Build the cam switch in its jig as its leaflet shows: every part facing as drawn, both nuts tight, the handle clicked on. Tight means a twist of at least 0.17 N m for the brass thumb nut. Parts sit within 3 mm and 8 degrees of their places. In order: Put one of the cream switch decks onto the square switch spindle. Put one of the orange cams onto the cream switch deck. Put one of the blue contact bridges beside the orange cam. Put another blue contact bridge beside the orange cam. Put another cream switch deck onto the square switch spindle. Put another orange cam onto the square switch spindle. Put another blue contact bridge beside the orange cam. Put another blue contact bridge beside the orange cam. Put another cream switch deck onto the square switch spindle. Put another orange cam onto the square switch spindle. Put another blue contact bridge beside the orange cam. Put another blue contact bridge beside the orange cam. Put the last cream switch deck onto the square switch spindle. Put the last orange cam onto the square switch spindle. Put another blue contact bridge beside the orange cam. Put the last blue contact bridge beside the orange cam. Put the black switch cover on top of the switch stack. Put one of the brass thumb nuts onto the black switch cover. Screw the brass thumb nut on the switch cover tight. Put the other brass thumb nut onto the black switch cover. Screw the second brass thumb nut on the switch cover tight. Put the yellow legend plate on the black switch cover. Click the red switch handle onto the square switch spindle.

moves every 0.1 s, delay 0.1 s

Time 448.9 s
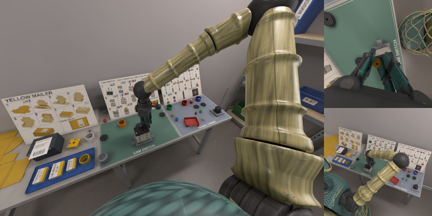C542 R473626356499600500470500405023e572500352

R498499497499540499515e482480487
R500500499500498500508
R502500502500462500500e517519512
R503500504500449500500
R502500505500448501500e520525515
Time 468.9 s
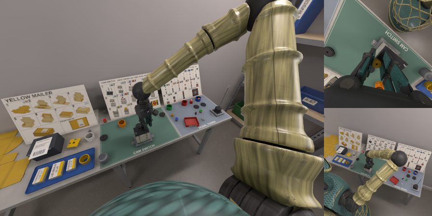C542 R472626355500600500426500433024e569498351

R503501504500449501500e519525514
R501500505500448500500e516524513
R499500504501448500500e513522511
R499500504501449500500e511520510
R499500504500448501500e510520509
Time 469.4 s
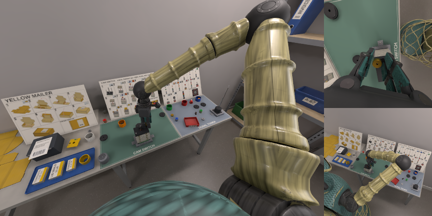C542 R473626357500600500504500400031e578509357

R498500504500448501500e508518508
R497501503500448500500e505517508
R496500502500448500500
R496500501500449501500e504516507
R496500501500448501500e504517508
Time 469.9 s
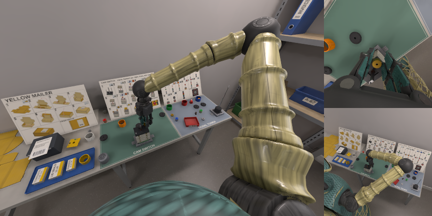C542 R472626359500600500587500450031e581519362

R496501501500449501500e501515507
R495500499500448501500e500513506
R495500498501448500500e500513506
R496500497501449500500e500513506
R496500497500449501500e501512505
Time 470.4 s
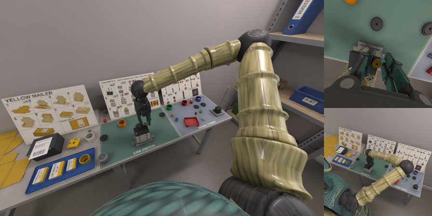C542 R469626359500600500589500546031e582527366

R497500496499448501500e501511504
R498500497500458500500e501508503
R499500498500479500500
hold
hold
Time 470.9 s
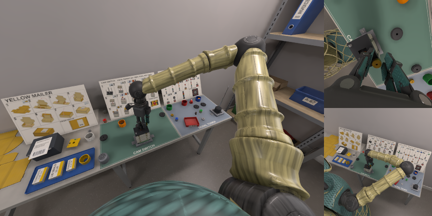C542 R468626358500600500531500595031e582532367

R501500502500522500488
R502500504500544500500e501490496
R503499503500552499500e501490496
R504500502500552499500
R504499502500552500500e500488494
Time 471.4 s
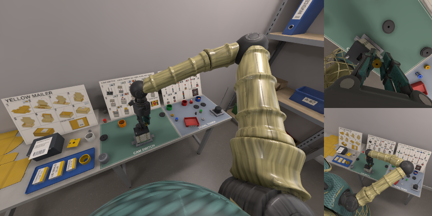C542 R469626359500600500575500566023e582529366

R504499502500552499495e501490495
R504499501500552499500e499488495
R504499500500553499500e498485494
R504499498500552499500e497484493
R504500497500552499500e496484492
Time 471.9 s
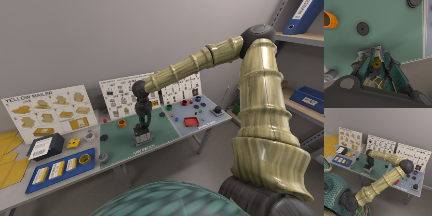C542 R471627359500600500596500473023e582522363

R504500497500552499500e495483492
R503499496500552499500e494483492
R502499496500552499500e492482492
R501499495500552499500e491481491
R500498495500553500500e489480490
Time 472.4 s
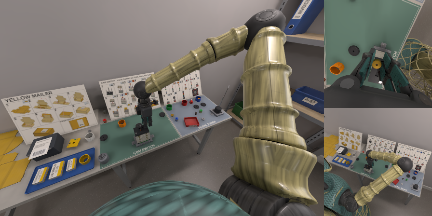C542 R473627358500600500530500405023e579512359

R499498496499552500500e488479490
R498498496499552500500e485478489
R497498496500553499500e483477487
R497499497500548499500e483479488
R498498499500528500500
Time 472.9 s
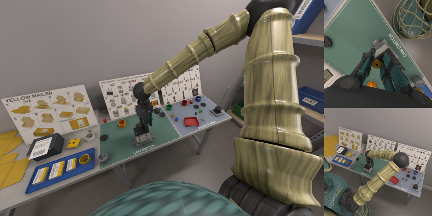C542 R472627355500600500436500423023e571501353

hold
hold
R500498500501501500500
hold
hold
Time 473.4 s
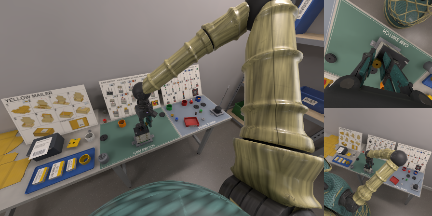C542 R472627355500600500419499441022e569498351

R501498501500480500515
R503497502500461500507e517518510
R503497503500454500500
R502500503500454501500e516521511
R500501503500454501500
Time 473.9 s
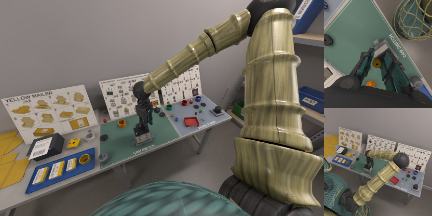C542 R473626356500600500454500411030e573503354

R500501504501455500500e512520510
R500500504501454500500e511520509
R499500504500454500500e508517508
R498500503500454501500e507516507
R497500502500454501500
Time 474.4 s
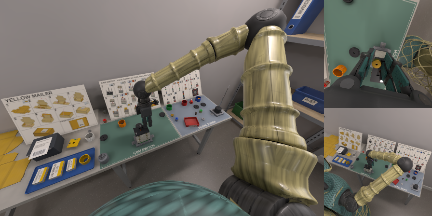C542 R473626358500600500540500408030e580514359

R496500500500454500500e502514507
R495500498500454500500e501516508
R496501496500454501500e502513506
R497500495500458501500e502510504
R498499496500474500500e501507503
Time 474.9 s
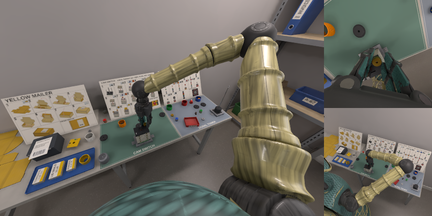C542 R471626358500600500596500473030e582522363

Re500502501
R500500500500499500500
R500500499
R500500499500500500487
hold
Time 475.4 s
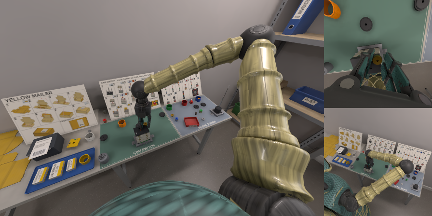C542 R471626357500600500600500496030e582523364

hold
hold
R500499500500502500500
R500499500500511500494
R500499500500521500500
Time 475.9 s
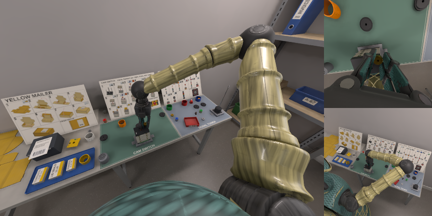C542 R471626357500600500600500495021e582523364

R500499500500525500500e498492497
R500500500500492500500
hold
R500500500500494500500
hold
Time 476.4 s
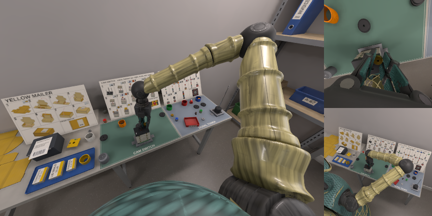C542 R471626357500600500599500487021e581522363

hold
R500500500500509500500e500500500
R500500500501519499500
R500500500501523499500
R500500500500523500500e498495497
R500500500500517500500
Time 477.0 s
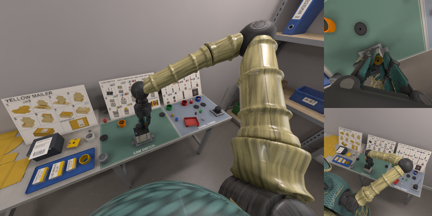C542 R471626357500600500594500466021e580519362

R500500500500512500500
R500500500500509500500
R500500500500508500500
R500500500500508500500
R500500500500509499500e499499500
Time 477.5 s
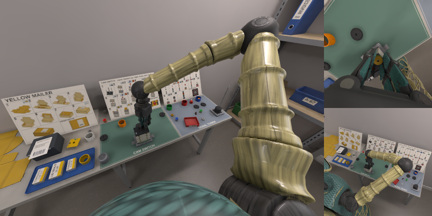C542 R471626357500600500583500445020e580518362

R500500500500514499500
R500500500500519500500
R500500500500517500500
R500500500500497500500
hold
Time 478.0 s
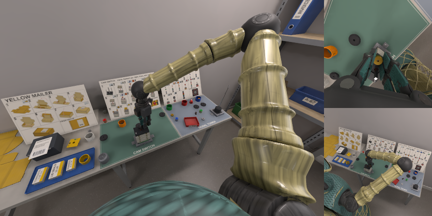C542 R471626357500600500567500426020e579515361

hold
hold
hold
R500500500500500500515
R500500500500500500510
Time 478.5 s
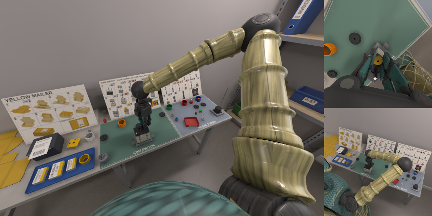C542 R471626357500600500573500431020e579516361

hold
hold
hold
hold
R499490499e503498498
R499479500e506494495
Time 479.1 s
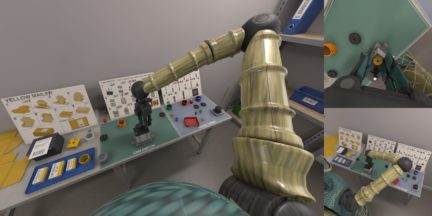C542 R471626357500600500573500431030e579516361

R501470501e509490491
R503468502500501500508e511489489
R509477510500503499500e516495491
R517490518500505499500e520502494
R526503527500507500500e527509495
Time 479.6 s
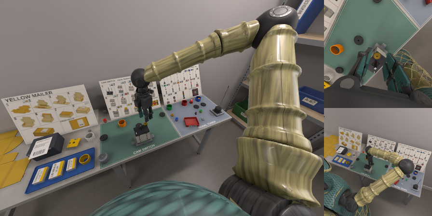C542 R474612360500600500571500429038e585512356

R533511534500509500500e531515496
R537515538500510500500e532518495
R538516539500511499500e531518495
R538515538500511499500e529517494
R538515539501511499500e527516494
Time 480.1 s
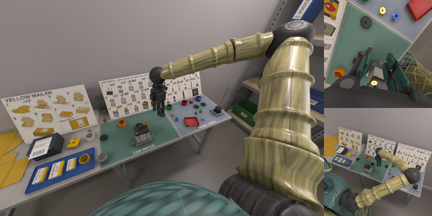C542 R493618379500600499557499418038e602520353

R538516539501511499500e525516494
R537517538501510500500e521516495
R534523535501509500500e517517497
R528529528501508499500e510517501
R519533519501506499500
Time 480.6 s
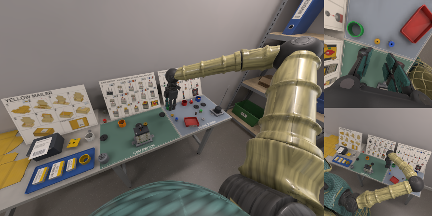C542 R513629400499600499540499408038e614530350

R509531510
R504525504
R501516501
R500508499
R499502499500501500500
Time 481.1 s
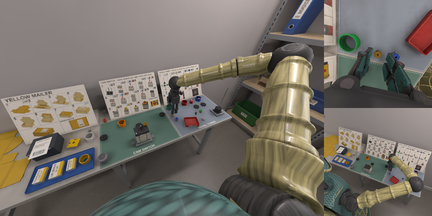C542 R517643404500600500536500407038e615535353

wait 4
R500500500
hold
hold
hold
R499506500500500500492
R499513500e498507504
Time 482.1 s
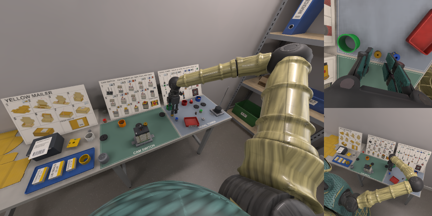C542 R517643404500600500535500406038e614536353

R499518500e496509506
R499518500e497507505
R500515499501499500500e497506504
R500511499e498504503
R500506499500500500500e498502502
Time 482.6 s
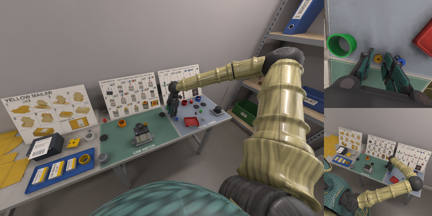C542 R517652404500600500536500407030e613539356

Re499501501
R499499500
R499499500500500500482
hold
hold
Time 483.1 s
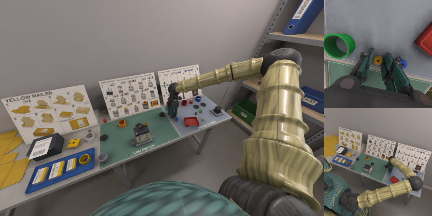C542 R517654404500600500536500407027e612540356

hold
hold
hold
R500489500500500500490
R499477500
R499462499e508488490
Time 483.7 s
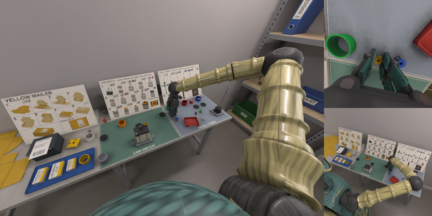C542 R517650404500600500536500407020e612539356

R497452497500499500500e510485487
R491449490500495500500e505482488
R484451482500491499500e499480491
R474462471500486499500e492481497
R466475461499482500500e486484502
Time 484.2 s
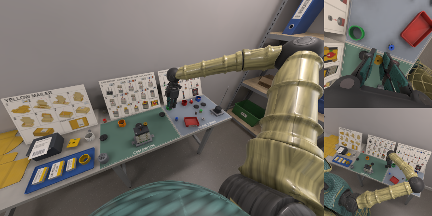C542 R512625398500600501545501411020e616530350

R462485457499479500500e480486506
R461490455499478500500e477487508
R461492454499478500500e474487509
R461493454499478501500e471487509
R461493454499478501500e469487509
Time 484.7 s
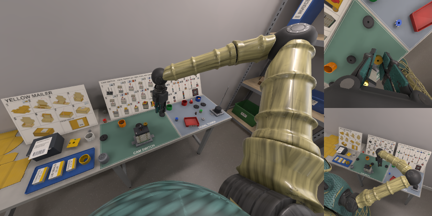C542 R491618375501600500576500435020e604522353

R461492455500478501500e466488509
R461492454500478500500e463488510
R461492454499478500500e460489510
R463493456499479501500e459489507
R465495459499480501500e461491506
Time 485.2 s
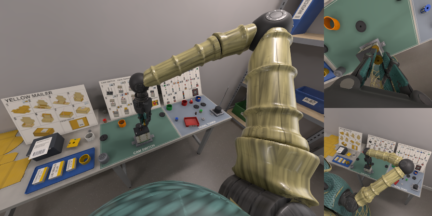C542 R470614350501600501596500472020e584514358

R471496466499484501500e466495506
R477499473499487500500
R486506483499492500500
R493511492499496501500
R498508497
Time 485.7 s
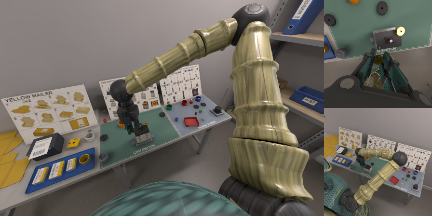C542 R458614336501600500600499495020e567510361

hold
hold
hold
hold
hold
hold
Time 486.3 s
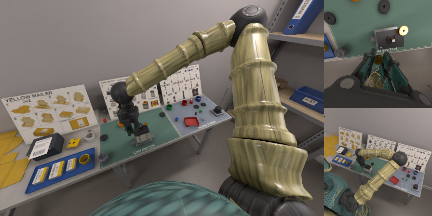C542 R458616335500600500600500496020e566511361

R501500509
R502502516
R502507514
R501512508e499508504
R500515503e496509505
